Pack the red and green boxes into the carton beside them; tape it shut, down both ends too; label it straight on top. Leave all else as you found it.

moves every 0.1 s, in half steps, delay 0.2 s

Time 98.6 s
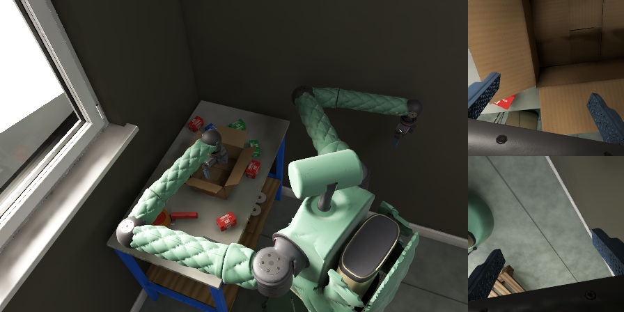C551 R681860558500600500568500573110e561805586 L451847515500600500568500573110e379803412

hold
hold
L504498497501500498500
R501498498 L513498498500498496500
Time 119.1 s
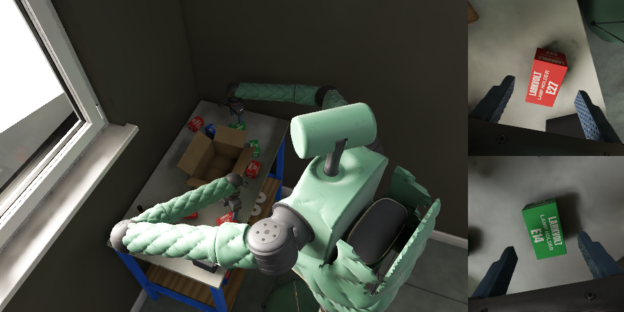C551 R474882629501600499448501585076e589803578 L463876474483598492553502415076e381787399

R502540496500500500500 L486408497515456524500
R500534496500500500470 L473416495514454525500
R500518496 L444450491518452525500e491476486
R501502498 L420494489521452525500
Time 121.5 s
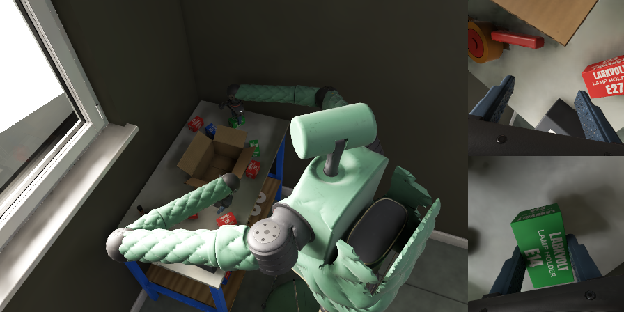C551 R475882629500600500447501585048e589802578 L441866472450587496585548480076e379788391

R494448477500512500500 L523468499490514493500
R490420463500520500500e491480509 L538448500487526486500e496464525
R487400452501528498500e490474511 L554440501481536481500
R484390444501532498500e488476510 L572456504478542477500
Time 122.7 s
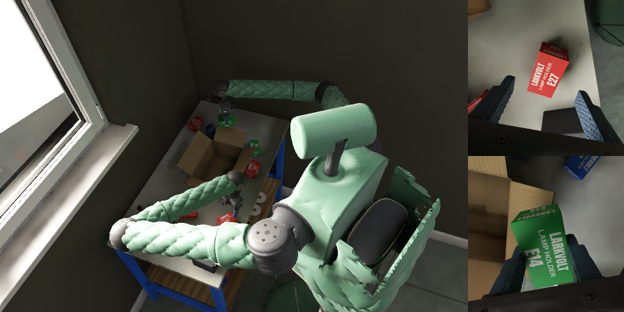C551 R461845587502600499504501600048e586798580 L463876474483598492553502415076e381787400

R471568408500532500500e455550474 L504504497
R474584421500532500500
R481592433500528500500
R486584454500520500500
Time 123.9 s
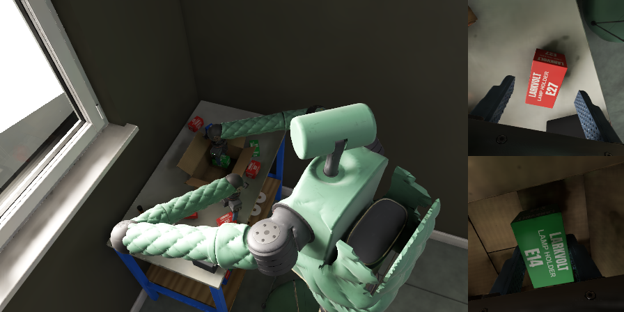C551 R452889561503600499539500592048e577821567 L464879474485598492549500413076e382788399

R502502496
hold
hold
hold
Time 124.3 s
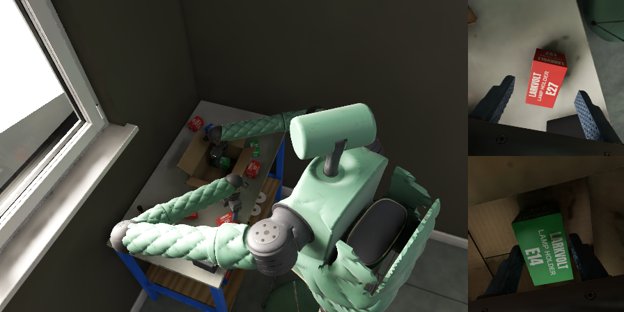C551 R452891561502600499539500592056e577822567 L464879474485599492549500413076e382788399

hold
hold
R498498499
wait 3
R502476496 L497518496
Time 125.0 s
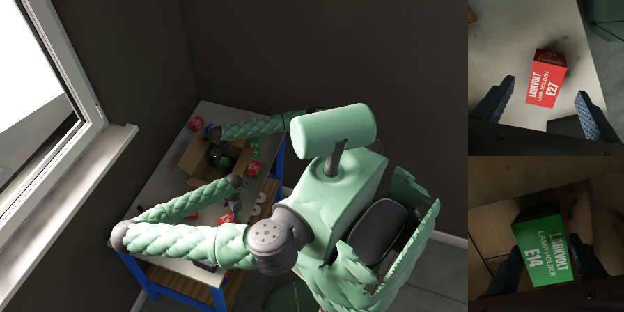C551 R452891561503600499539500592056e576822567 L464879474485599492549500413076e382788399

R502452496 L494540495
R501426498 L493548492e505518496
R503410499 L493544492
R510396503501496503500 L493540492
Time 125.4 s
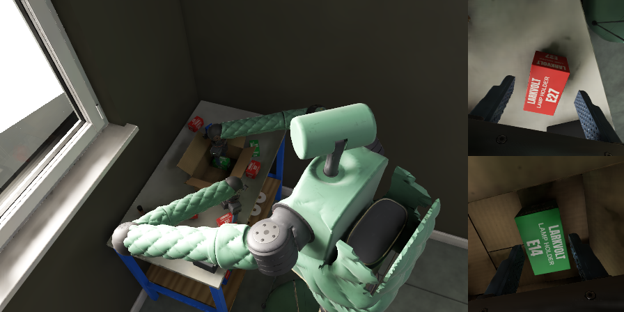C551 R452882561503600499539500592056e577819569 L463886473485599492549500413076e382791398

R520390506501492503540 L494534495500500500470
R526382511500490504540e515452528 L497518496
R527386510500490504540
R527382512500490504534
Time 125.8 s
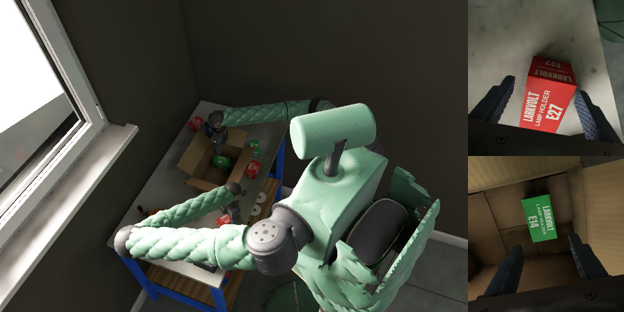C551 R456859563500600499535501594075e582810574 L461894472485598491549500413057e383795397

R530384511500488504500
R535392514500488504500
R546400520500488504500 L501494498500500500496
R568424529500488504500 L506476501
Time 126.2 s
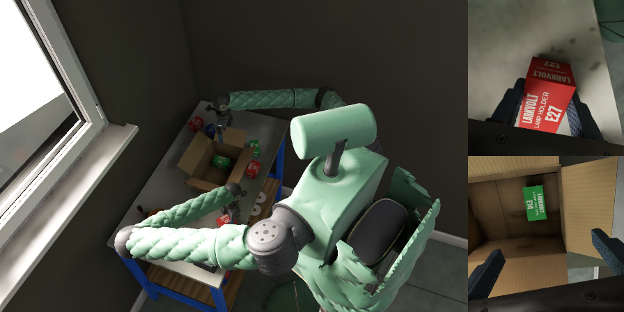C551 R463834566496600499526502596109e589800579 L461894472485598491549500413049e383795397

R588454539500488504500 L512456504
R598488545500488504500e601464501 L517448507
R598522542500488504500e601474492 L517452507
R579556535502488505500 L511472501
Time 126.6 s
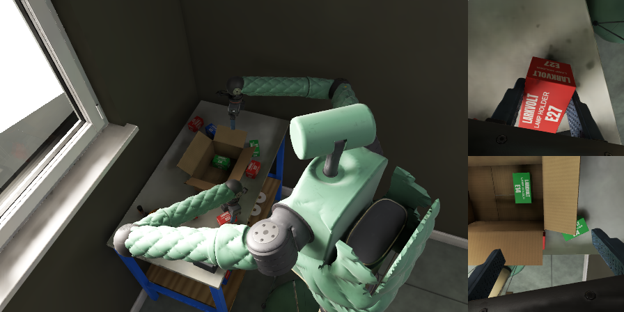C551 R480824575492600499517502599109e609790581 L463886474485599491549500413049e383792399

R555584524502488505500 L504490497
R537602515502488505500
R526606511502490505500
R526612511503490504500
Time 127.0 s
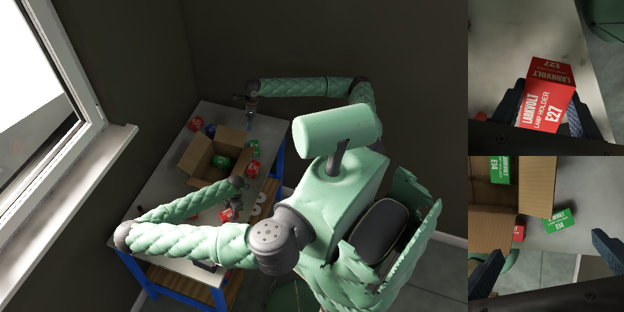C551 R494841581488599499507502600109e627790577 L465883474485598491549500413049e383791400

R527608510503490504500 L501498498
R528608508502490505500
R523596508502490505500
R518576505503492504500e499518493
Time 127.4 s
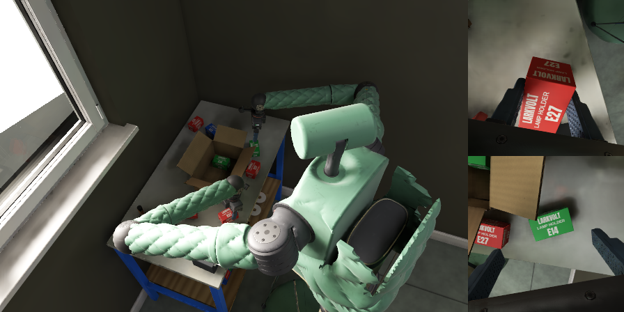C551 R500866584485599498500501600109e634796573 L465883474485598491549500413049e383791400

R511550501e496514495
R506522501502498501500
hold
R499496497
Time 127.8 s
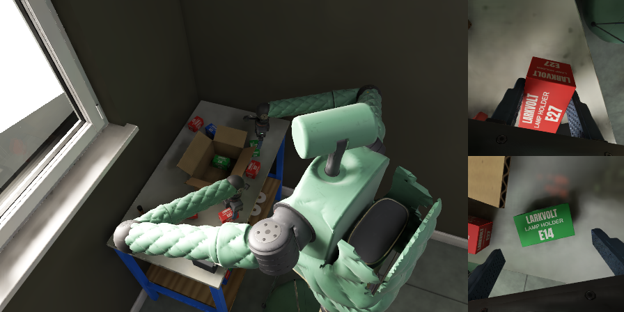C551 R503879585483599499495500600109e635798571 L465883474485598491549500413049e383791400

hold
L501494498
L503474499500496500500
L504450497500492500500
L505418498500488500500e488462505
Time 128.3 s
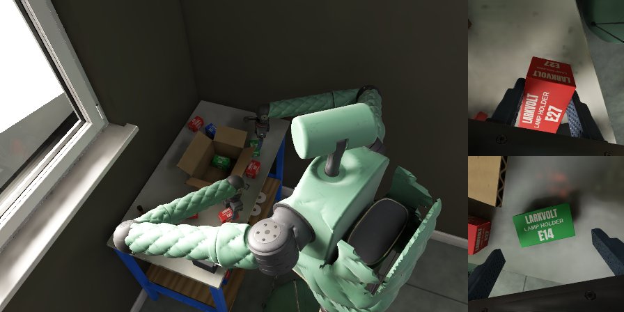C551 R503879585483599499495500600109e635798571 L465882474485598491549500413049e382790400

L505394503500484500500e486452509
L503388511500480500500e490450515
L499386524500478500500
L485408551499478502500
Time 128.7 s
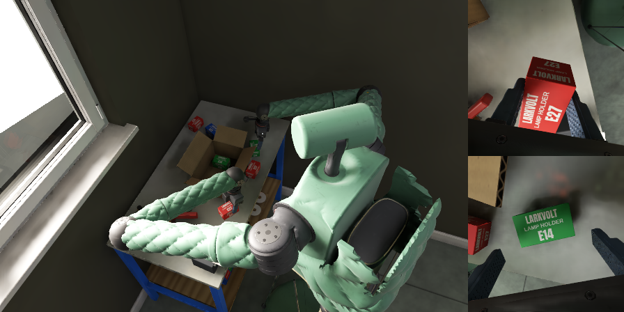C551 R503879585483599499495500600109e635798571 L466863475486599490558500419049e380780401

L471434580499476502500
L462464598500478500500
L458486606500480500500
L456496606502482501500e523496560
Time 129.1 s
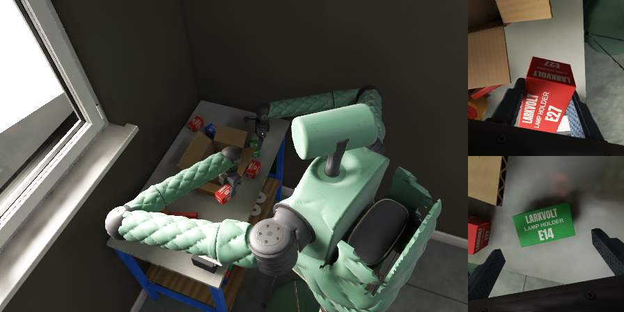C551 R503879585483599499495500600109e635798571 L462846489488598487571500430049e381774409

L456498606502482501500e526494563
L455500607501482503500
L459508600501482503500
L463538587501478503500
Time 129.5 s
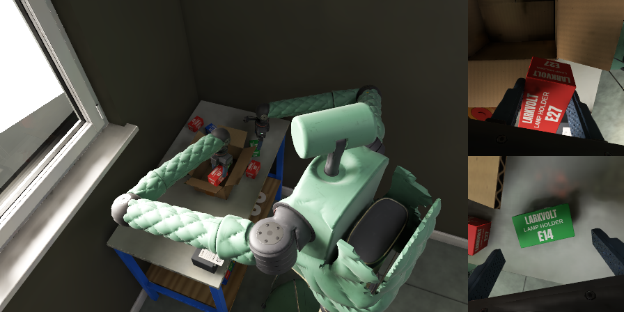C551 R503879586483599499495500600109e635798571 L452845514490598485581499441049e386772422

L472572562501478503500
L484596530502480501500e530552529
L496606507502484501500
L500596496501490503500
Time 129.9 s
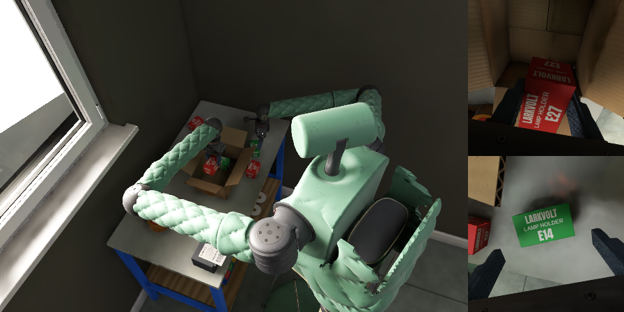C551 R503879586483599499495500600109e635798571 L445856531491598482589500455049e392780430

L501580494501494503500
L500572496
L502568496
L502558496e520532513
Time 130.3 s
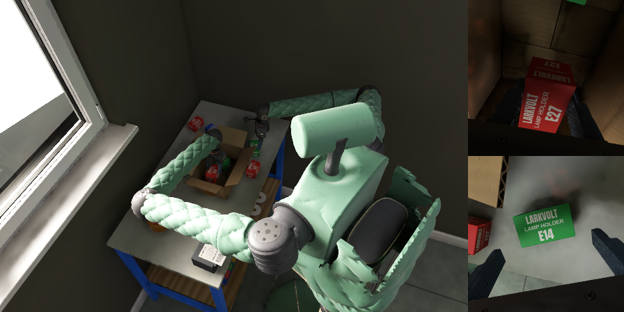C551 R503879585483599499495500600109e635798571 L444877532491598482592501462049e396790431

L499542497e518522514
L499530497e517520511
L500526496501500498510e515520510
L502514496501500498508
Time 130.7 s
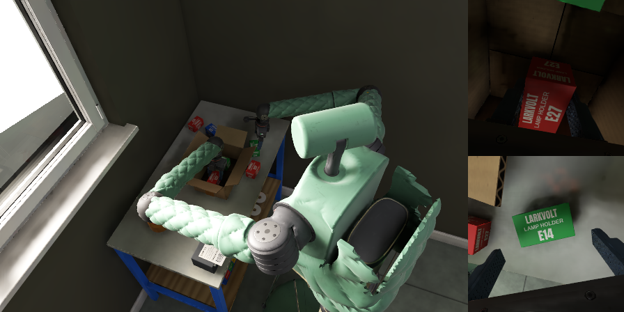C551 R503879586483599499495500600109e635798571 L444889532491598482592501462049e398795432

hold
hold
hold
hold
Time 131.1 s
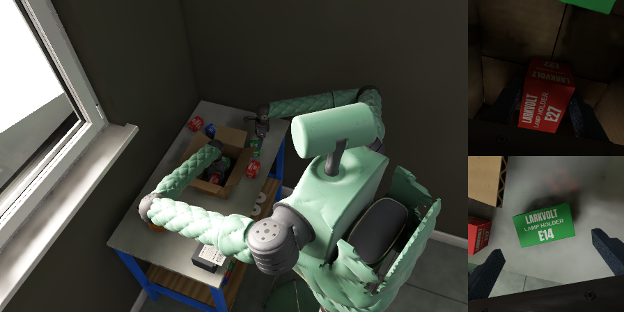C551 R503879585483599499495500600109e635798571 L445892531492598482592500462057e399796432

R496518498 L499476497
R492538498500498500500 L499454497
R491546495 L500432496
R492544498 L497416489501498503500
R492538498 L484410467503494504500e472454481
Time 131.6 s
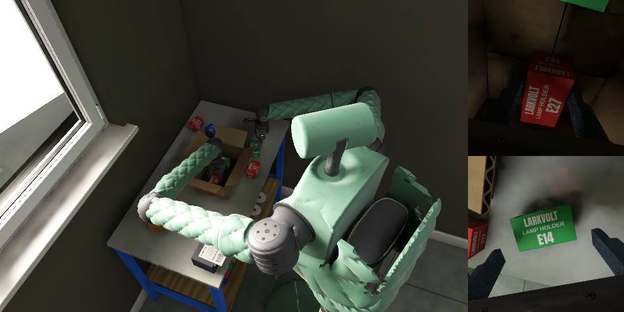C551 R501885586483599498494501600109e633801571 L445885531492598482592501462057e397793431

R493532496500500500471 L471408444503488506500
R496518495 L463412429504484509500
L461422423504484509500
L458424421505484507500
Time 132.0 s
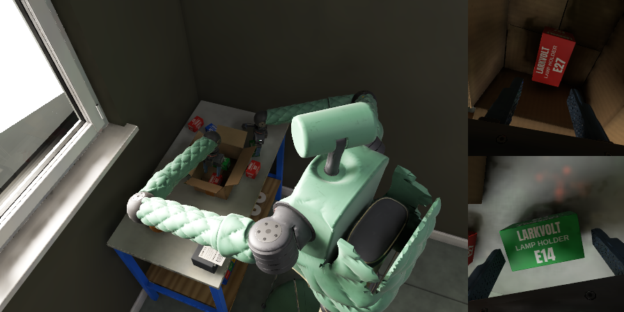C551 R500893585483599498494501600095e630805570 L440866523489598484595505468057e387782420

L455426418504482509500e462458426
R501496498502500501497 L454444412504482509500e467464421
R504492497502500501497 L450460406506482510500e471476410
R508474497500500500500 L445484399506482510500e475488401
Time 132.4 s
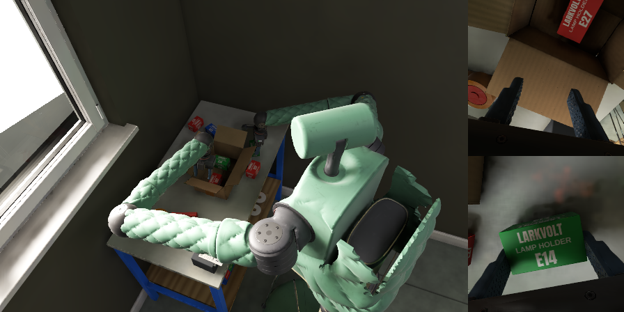C551 R500894585483599498494501600083e631805570 L431850506484598487597513480057e378773401

R513456498 L445502399507482508500e482498398
R518448500 L448516401505484507500e488502403
R519452499 L454520410505486507500e494506413
R513470500 L464518431503488506500e496502435
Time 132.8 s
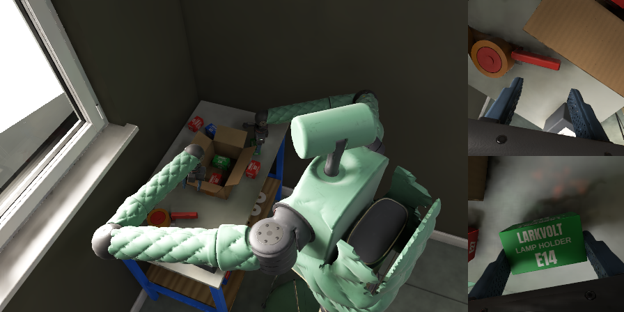C551 R502888585483599498494501600083e634801570 L419848485479597490598520495057e373771377

R504488497 L475512453503492504500e498500456
L487504477501496503500e500504482
L496500491
hold
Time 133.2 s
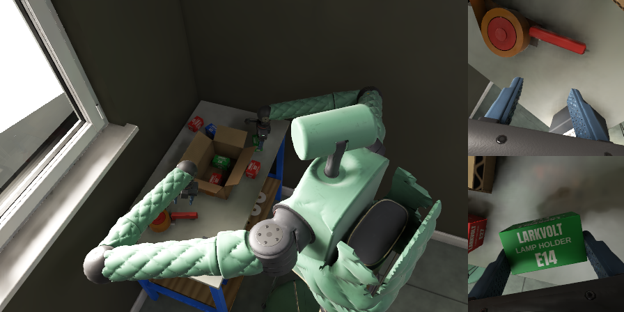C551 R504883586483599499494500600083e636799571 L411852472476597491597524503057e373771365

hold
hold
hold
L500498496
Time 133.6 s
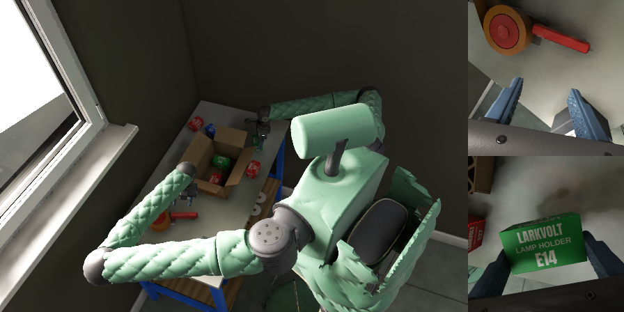C551 R504883586483599498494501600083e636799571 L411852472476597490597525503057e373771365

R499494497
hold
hold
hold
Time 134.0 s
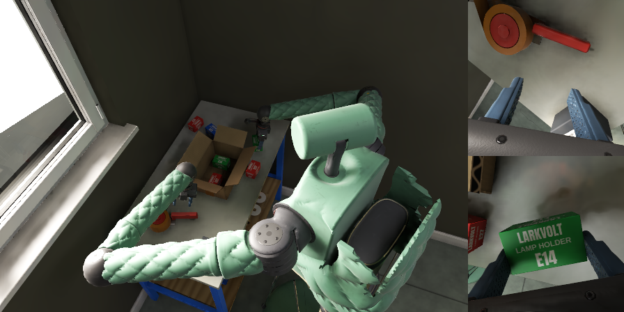C551 R504882586483599498494501600083e636799571 L411852471476597490597525503057e373771365

R502472496500502500500 L501498498506504497460
R502444496500506500500 L503500499514510491460
R502410496500508500500 L504502500522516484460
R500388496500510500500 L504502505529522479460
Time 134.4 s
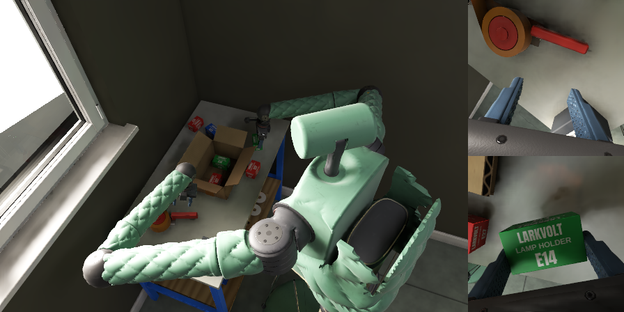C551 R504877586483599499496501600083e637796571 L412852472479598496598521501049e373771361

R496374495500512500500 L505502507535526476473
R491380491501512498500 L508502506538528475500
R467390476501512498500e462488521 L509500509539530473500
R443412459498514499500 L509500509539530473500e513506437
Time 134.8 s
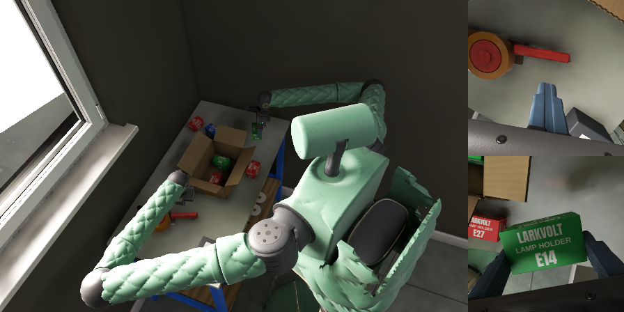C551 R503851585483599501505500600083e638789573 L413853473498597522599506485000e375773344

R417444443498514499500 L508500506536528474500
R405476432500512500500 L507498504532524478500
R399492426500512500500 L504500502524518484500
R400498427500512500500 L504498500517512489500
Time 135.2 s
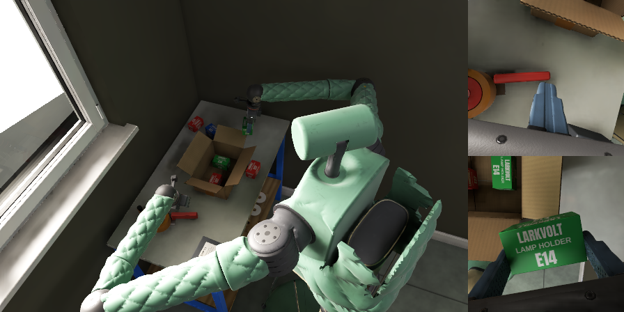C551 R486839573484599502515501599083e622794577 L415854475522587544593494465000e378775331

R403508426500512500500
R403520426500512500500e376548491 L505496498504500497500
R408538431500512500500 L504494500501500498500
R414552436499512502500 L503496499
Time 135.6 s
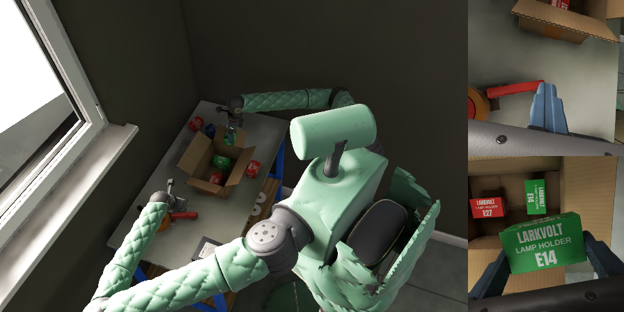C551 R464841558485599503524501597083e596804577 L415854476529582550591492460000e379776327

R422566441501512503500
R426576443502512501500
R430580445500510500500
R433578451499510502500
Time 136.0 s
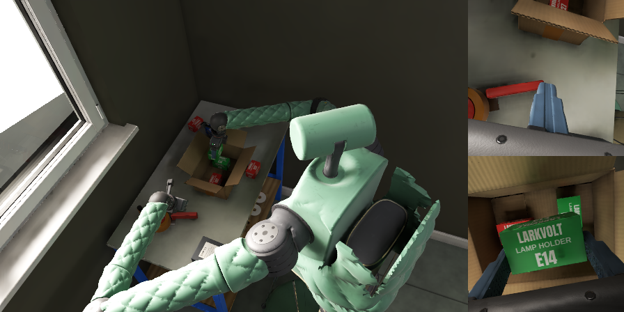C551 R445856544485599505533501594083e576816570 L415854475529582550591492459000e379775327

R451576465501508503500
R472576476e463532471
R491572491500502500500e482524479
R500570500e491524479
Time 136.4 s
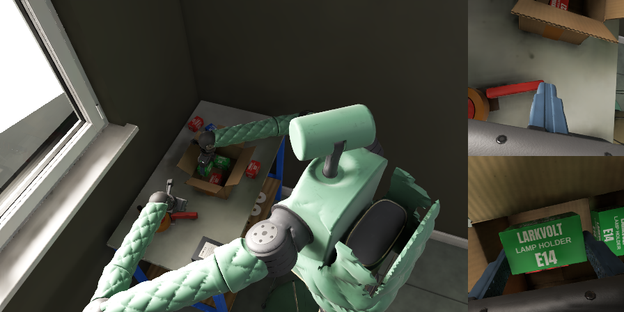C551 R433874536485599506539501592083e565825563 L415854475530582550591492459000e379776328

R504558502e494522481
R503548499e494518486
R501536498
R503528499499500502508
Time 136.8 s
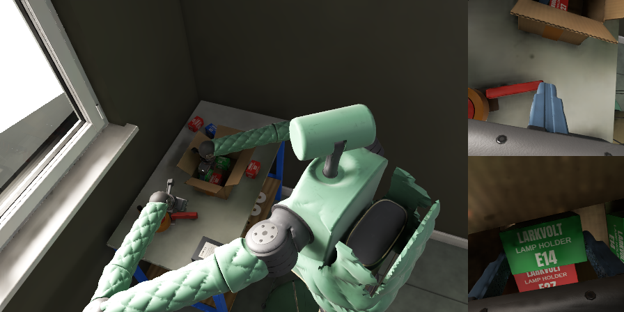C551 R433887536485599505539501592083e565830559 L415854475529582550591492459000e379776328

R503514499
hold
hold
hold
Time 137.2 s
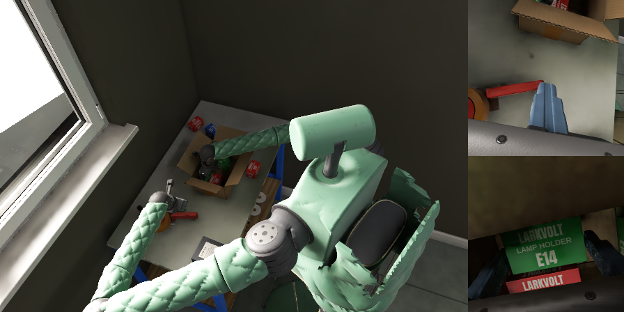C551 R433891536485599505539501592091e566831558 L415854475529582550591492459000e379776327

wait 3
R504498502 L504498502
R504498505 L504498505
hold
L506496501
R503498499 L504496500
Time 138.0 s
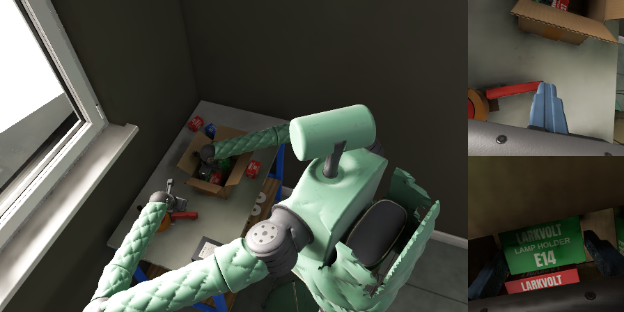C551 R433892536485599505539501592091e566831559 L415854476530582550591492459000e379776328

hold
R503492499 L504496497497500501500
R504472500 L506492492490502502500
R504448500 L508488484479504500500
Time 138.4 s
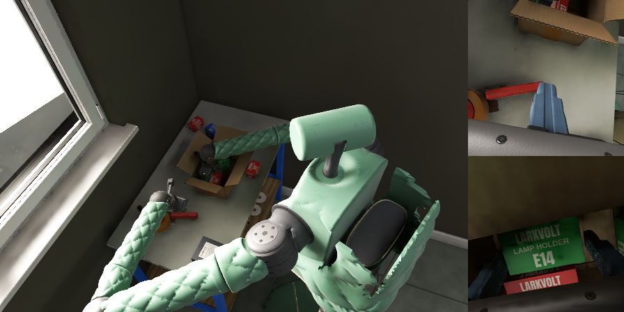C551 R433892536485599505539501592091e566831559 L415854476529582549591492459000e379776328

R511422501502500501500 L511482474463506501500
R526410502 L514474465452508502500
R563416506502502505500e546470529 L515468458445508501500e478466572
R598430507503502508519e587470532 L516466452441508501500
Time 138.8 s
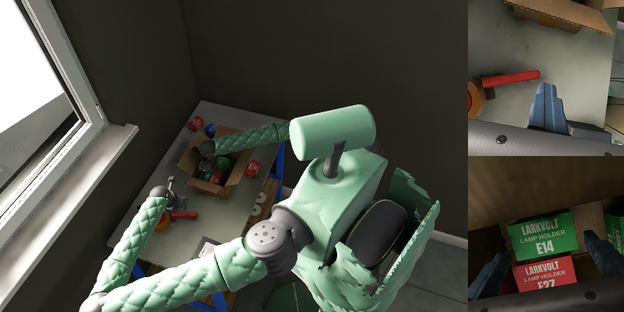C551 R435879536484599506539501592091e568827562 L416851472530590531590484459000e376772335

R618440508504500509500 L518462453438510501500
R616442507504500509500 L518460453438510501500
R616442507504502509500 L514458451436510500500
R613446505503502508500 L512460452438510501500
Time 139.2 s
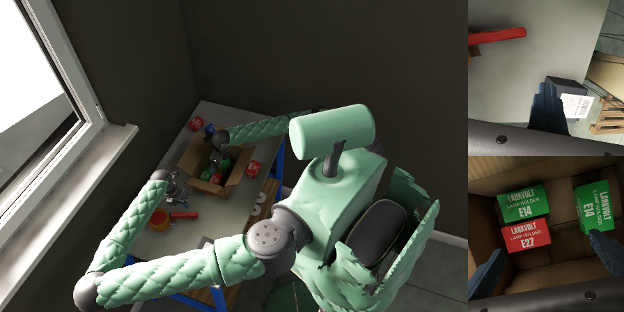C551 R455864538478597509540501592110e591819569 L419844462530595488587467464000e373764350

R612446507503502508500 L511462458443510501500e494480585
R612446507505502507500 L510466464450508501500e495464579
R614444506505502507500 L509472471462506500500e497452571
R614454506504500509500e623422499 L507478479473504499500e500456556
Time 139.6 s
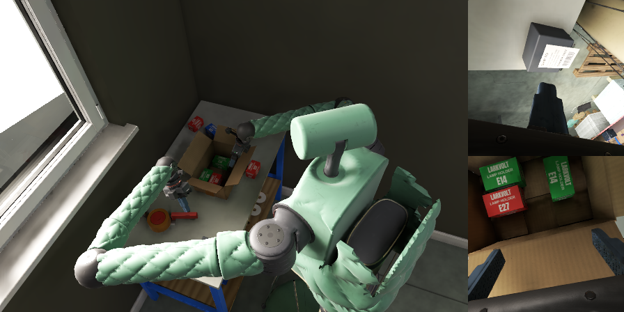C551 R479852540472595512541501591110e618809572 L422836452527581448586455475000e371758365

R602490508505500512500e622424487 L504488488487502500500e500478534
R581532509506502514500
R541578508505502512500
R497606510504502509500
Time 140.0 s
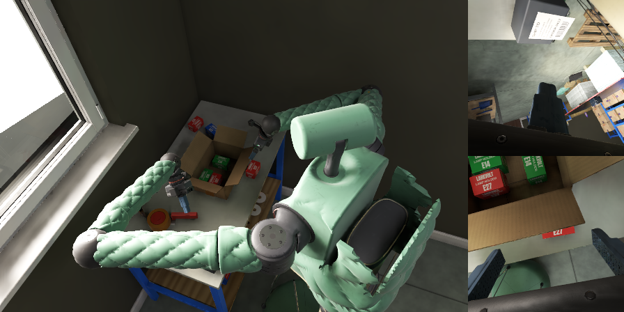C551 R503847542464592516542500591110e646792569 L423832449526571434585451481000e371751372

R479620509504502509500
R479612509504502509500
R486584504503500506500
R493554501502500505500
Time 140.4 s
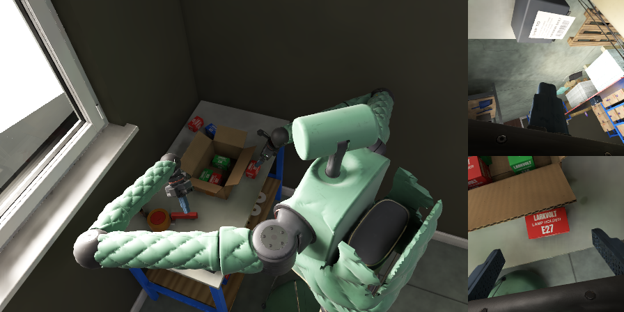C551 R503870544457588520543501590110e647802564 L422833449526571434585451481000e371751372

R499524497
hold
R499496497
hold
